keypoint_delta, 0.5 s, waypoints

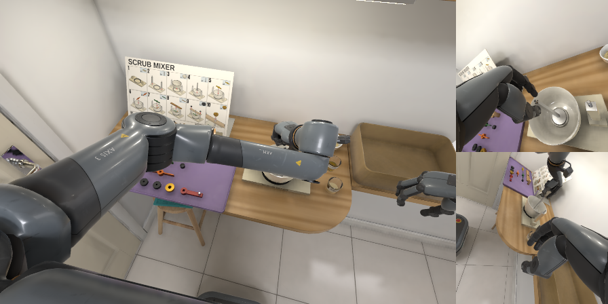R 470 528 233, 1 100 0, -77 1 64, 35, tips 17 21 123, 26 72 125, 6 73 124, -13 41 67. L 179 551 440, -3 100 8, 26 9 -96, 9, tips 17 -29 123, 25 -64 125, 6 -43 74, -13 -40 65. Base. Head 11 53. Camera 712, 0 80 61, 100 0 0

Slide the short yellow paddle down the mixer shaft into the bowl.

R499500500504499497497499503t500500500i500500500m500500500r500500499 L405483515502501488496500506t500506500i500493500m500500500r500500501 B500500500 E499500
